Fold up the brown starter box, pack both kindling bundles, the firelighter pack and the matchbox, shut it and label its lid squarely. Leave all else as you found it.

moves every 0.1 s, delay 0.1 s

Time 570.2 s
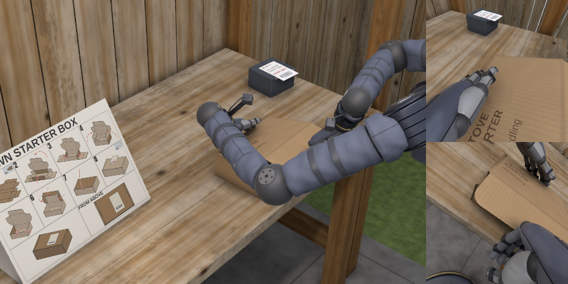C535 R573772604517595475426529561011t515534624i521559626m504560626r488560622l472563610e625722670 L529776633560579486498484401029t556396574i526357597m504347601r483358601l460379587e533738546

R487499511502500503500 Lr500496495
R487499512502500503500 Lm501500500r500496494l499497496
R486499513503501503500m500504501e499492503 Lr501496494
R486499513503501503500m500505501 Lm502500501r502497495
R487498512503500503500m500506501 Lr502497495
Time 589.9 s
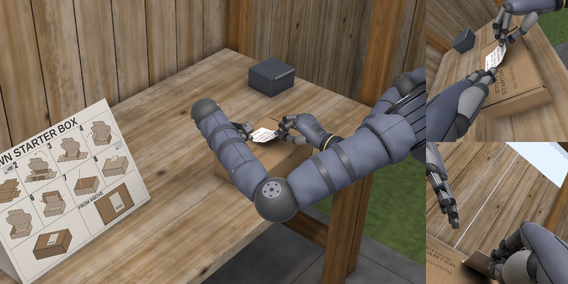C535 R546766637433553553462415537000t516542623i521551626m503552624r488543620l473549609e638745664 L507766607499600497458497409030t556396575i527356596m505347601r482355597l460379588e531727519

R501500502500499500500
R502500503500497500500
R503500503500496500500t501528486
R502500502500496500500
R501500501
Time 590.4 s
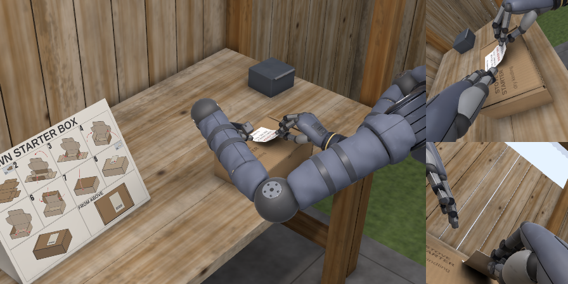C535 R547766638431553550461415536000t516542623i521550626m503552624r488543620l473549609e639745666 L507766607499600497458497409030t556396575i527356596m505347601r482355597l460379588e531727519

R501500500500499500500
hold
hold
L509505513500502500500
L517510527500504500500
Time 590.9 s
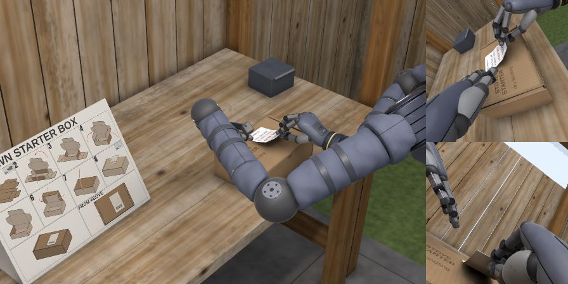C535 R547766638430553549460415535000t516542623i521550626m503552624r488543620l473549609e640744668 L508766607499600497458497409030t556396575i527356596m505347601r482355597l460379588e531727519

L521511532499504501500
R500500501 L520511530499504501500
L516514524500503500500
L511515517501502500500
L507517510
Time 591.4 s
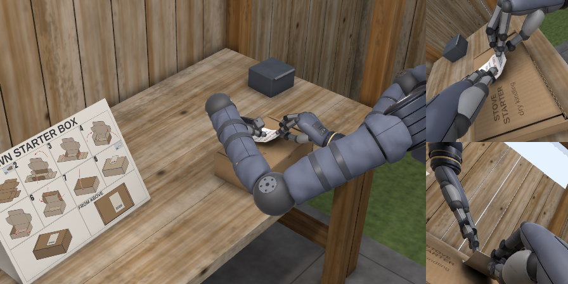C535 R547766638431553549460415535000t516542623i521550626m503552624r488543620l473549609e640744668 L517773623498600496452496413030t556396575i527356596m505347601r482355597l460379588e531733532

L505517506
Rt500527486i497477488m502490495 L504517504
L502516503
L501511501
Lm499502503
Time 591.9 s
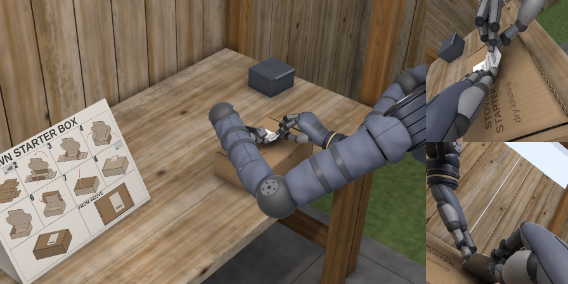C535 R547766638431553549460415535000t515541623i521550626m504551624r488543620l473549609e640744668 L519781626498600499451498413032t556396575i527356596m505343597r482355597l460379588e533737534

L501506500
Li500501501m498503504
Rt500522490i498482492m501494497 Lm498505506r500501502
Rt500508497i499494498m500498499 Lm498506507
Rt500499500i500501500m500501500r500501500l500501500 Li500501502m498506507
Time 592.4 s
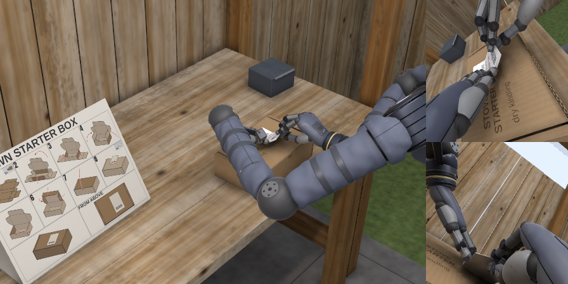C535 R547766638430553549460415535000t515541623i521551626m504551625r488543620l473549609e640744668 L520781626499600500451500413032t556396575i527356596m505343597r482354596l460379588e534738534

Rt500498500i501504501m499502500r500502500l500502500 Lm498506507r500501501
Rt500497500i501506501m500503500r500504500l500504500 Lm498506508
Rt500497500i500504500m500505500r500505500l500505500
Rt500489500i500514499m500510500r499519502l499511500 Li500502502m498507509r500501501
Rt500488500m500509500r499516502l500513500 Lm498509511r500502502
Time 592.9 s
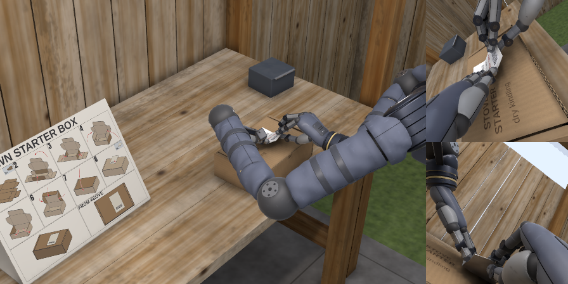C535 R547766638430553549460415535002t515537624i521552626m504556625r488548619l473554609e640744668 L520781626499600501451500413032t556396575i527356597m504343598r482354597l460379587e534738534

Rt500488500i500507499 Lm499511512
Rt500492500i500504500m500503501r500505500l500506500 Li500501500m499511512
Ri500501500
Rt499498500r500502500 Li500500499m499511511r501501501
Rt499500500 Li500499499
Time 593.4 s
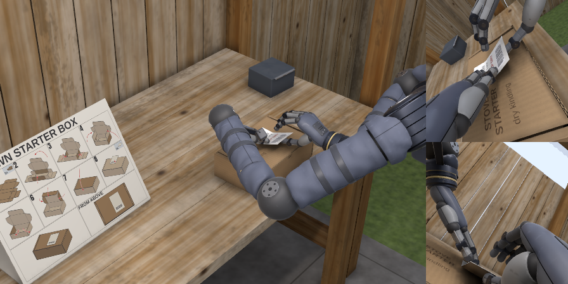C535 R547766638430553549460415535027t516523624i521564625m504564625r487564621l472566609e640744668 L520781626499600501451501413030t556396575i527358597m504345600r482356598l460379587e534738534

Rt499502500 Lm499510511l501500500
Rt499503500 Lm499511512l500500499
Rt499503500 Lm499512512
Rt499503500 Lm499512512l500500499
R499500502t499503500 Ll499497496
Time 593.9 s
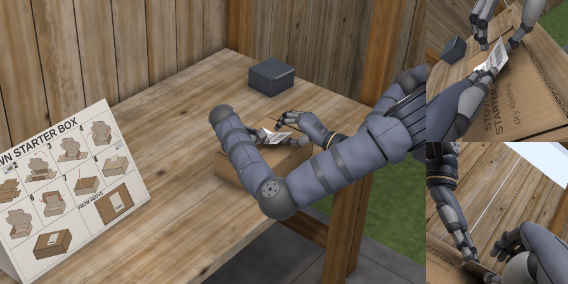C535 R547766638430553549460415535024t515525624i521564625m504564626r487565621l472566609e640744668 L520781626499600501451501413031t556396575i527357596m504345600r483356598l461381590e534738534

R498501502 Lm499513513r500500501
Rt498502501 Lr500499500
hold
Lm499514514r500499498
Lr500498498
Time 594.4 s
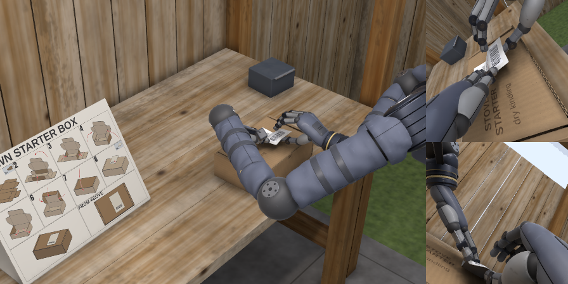C535 R547766638430553549460415535021t515528625i521564625m504564626r487565621l472566609e640744668 L520781626499600501451501413031t556396575i527357596m504345600r483355598l461380589e534738534

R502500499t499500499
R505500497 Lm499515514r500499499
R507500495t499499499 Lm499515515r500498497
R508500494t500501500
R509501492 L499507497m499515515
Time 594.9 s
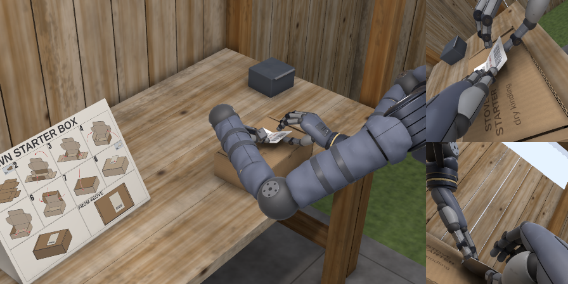C535 R549765637430553549460415535021t514528624i521564625m504564626r487565621l472566609e641745668 L520781626499600501451501413030t556396575i527357596m504346601r483355598l460380589e534738534

R512501489t501501500e508511495 Lr500499498
R517499488e516517494
R523497488e523522493 Lr499499498
R530491493e530521496
R536485500e536518502 Lm500515514
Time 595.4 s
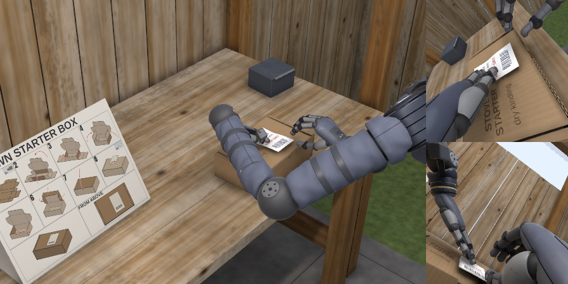C535 R559764630431553549460415535020t515529624i521564625m504564626r487565621l472566609e648752665 L520781626499600502451501413030t556396575i527357596m504346601r483357600l460380588e534738534

R539482505e537512507
R540480507
R540479508 Lm500515514r500498496
R540480507e532501511 Lr500497496
R531485506e530504504 Lr500497495
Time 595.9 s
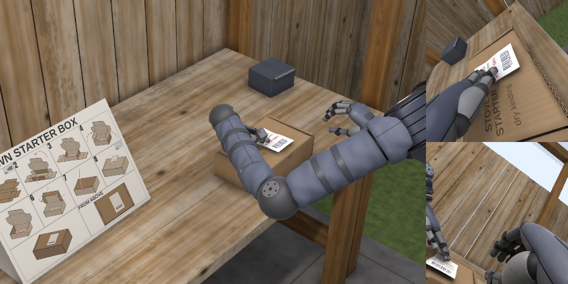C535 R582753633430553549460415535020t515529624i521564625m504564626r487565621l472566609e666757669 L520780626499600502451501413030t556396575i527357596m504346602r483357600l460380588e534738534

R514493503e516503500 Lr499497495
Re504501499 Lm500515514r499497494
Lr500497496
hold
Lm500516514r500498497
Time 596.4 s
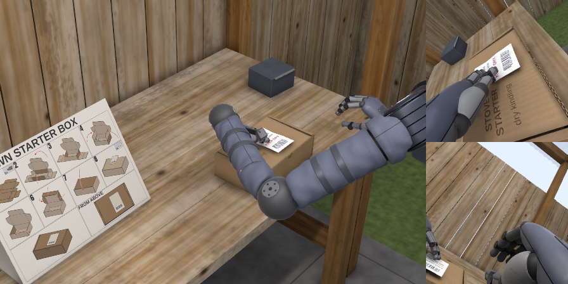C535 R588750634430553549460415535020t515529624i521564625m504564626r487565621l472566609e674758670 L520780626499600502451501413030t556396575i527357596m504346601r482356599l460379588e534738534

L500507497496500500500r500499498
L501505496501501497500r499498497
L502503494506503495500
L502502493507503495500m501514512e502501489
L504502494505503496500r500497496
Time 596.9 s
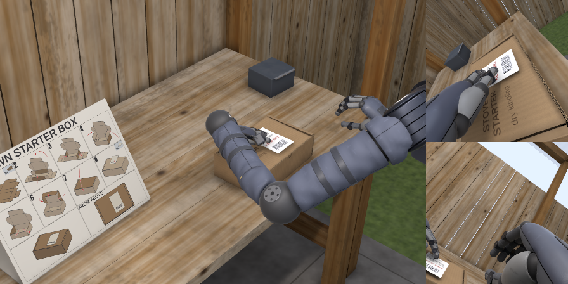C535 R588751634431553549460415535020t515529624i521564625m504564626r487565621l472566609e674758670 L521781626505599510449511415026t556396575i527357597m503355610r482357600l460379588e535739531

L508505492505503497500m501507506
L512508491505504496500m502504503
L509510492503504497500m502502502
L505511495501502499500m502500500
L502514498m503500500
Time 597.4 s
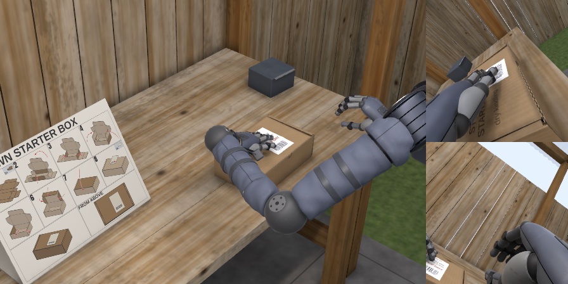C535 R588750634430553549460415535020t515529624i521564625m504564626r487565621l472566609e674758670 L525783623512597519446523419024t556396575i527357597m503358613r483357600l460379588e537741526

L503515499m504500500
L505504496495499502500m504501501
L508493494492498504500m503501501
L509488493493498504500m503501501
L508488494495498503500
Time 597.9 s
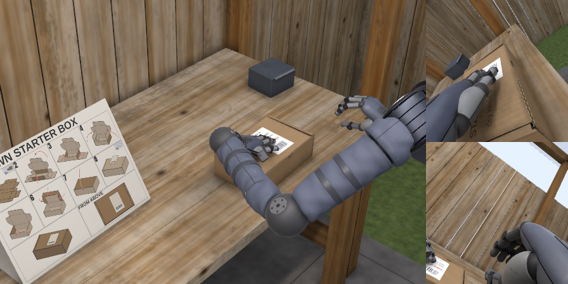C535 R587751634431553549460415535020t515529624i521564625m504564626r487565621l472566609e674758670 L527784621510598516447519417028t556396575i527357597m506350606r483357600l460379588e538741523

L507494493499500501500m500497497
L507500493502502499500m498496496
L508504493503503497500
L508505494504503497500
L506508496503502498500
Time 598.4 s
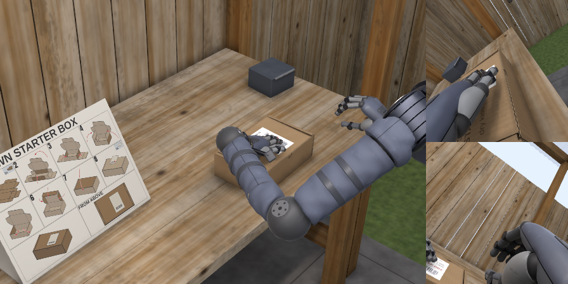C535 R588750634431553549460415535020t515529624i521564625m504564626r487565621l472566609e674758670 L532782617511598517446520418030t556396575i527357597m505347602r483357600l460379588e538739519

L503509498
L501511500
L500509500
L498496498r500498498
L496483495r499499498
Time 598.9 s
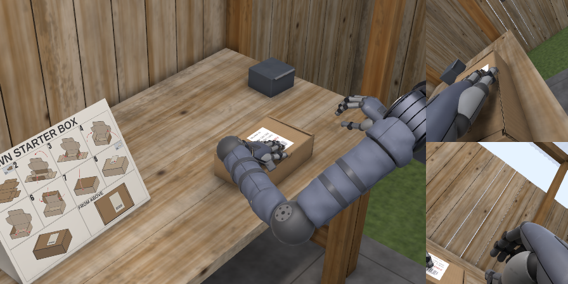C535 R588750634431553549460415535020t515529624i521564625m504564626r487565621l472566609e674758670 L533786616513597519445523419030t556396575i527357597m504346601r483356599l460379588e540741517

L493475493r500500499
L491474490499499501500
L485474482497498501500r500500499
L479475475496496502500r500500499
L475475471495495503500r499496495
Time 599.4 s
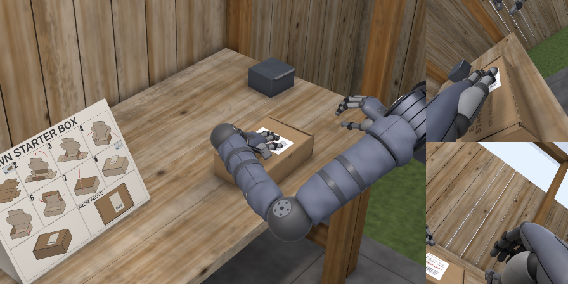C535 R588751634430553549460415535020t515529624i521564625m504564626r487565621l472566609e674758670 L527773609511598516447519417030t556396575i527357597m504347602r483359603l460379588e538734513

L473474470495494502500e495470480
L473472470495494502500
L473473469495495503500r500496495
L473474469495495503500
L475476472495495502500
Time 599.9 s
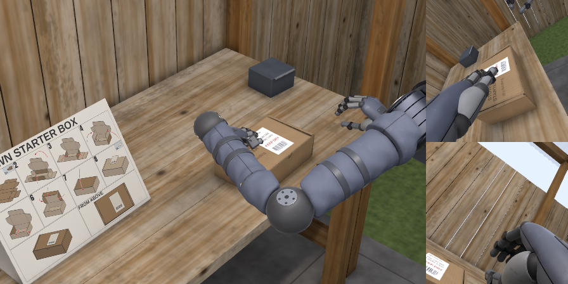C535 R588751634430553549460415535020t515529624i521564625m504564626r487565621l472566609e674758670 L512758592504600508455509411030t556396575i527357597m504347602r483358601l460379587e536719502

L485484483497497501500
Ll500500499
L499500500
hold
Ll500497496
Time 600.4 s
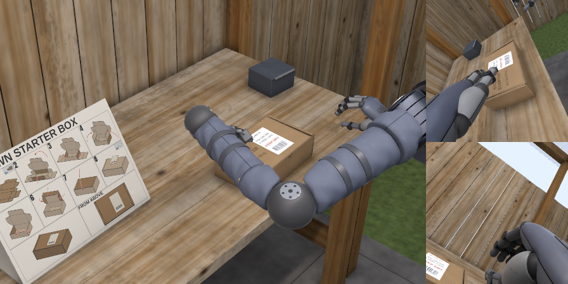C535 R588751634431553549460415535020t515529624i521564625m504564626r487565621l472566609e674758670 L506753586503600505459506409030t556396575i527357597m504347602r483358601l461380589e536713499

L501500500
hold
hold
L500500500
hold
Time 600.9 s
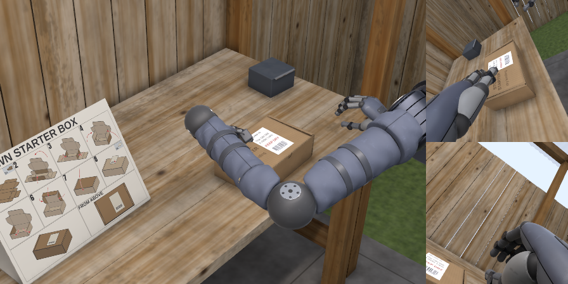C535 R588751634431553549460415535020t515529624i521564625m504564626r487565621l472566609e674758670 L506753586502600505459506409030t556396575i527357597m504347602r483358601l461380588e536713499

hold
hold
hold
hold
hold
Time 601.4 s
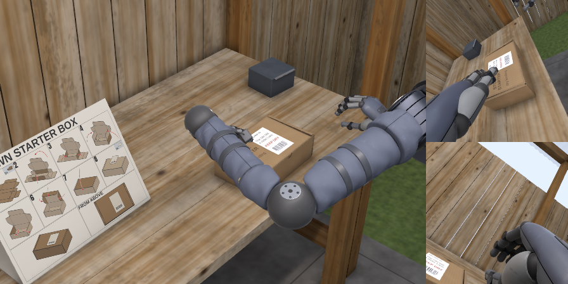C535 R588751634431553549460415535020t515529624i521564625m504564626r487565621l472566609e674758670 L506753586502600505459506409030t556396575i527357597m504347602r483358601l461380588e536713499

done
